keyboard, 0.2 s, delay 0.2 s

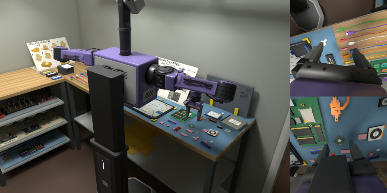R 311 775 1257, 0 100 1, 78 1 -62, 66. L -274 709 1674, 0 100 0, -37 0 93, 94. Base. Camera 840, 0 45 89, 100 -1 0

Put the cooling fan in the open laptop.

R> d37 r1 s23
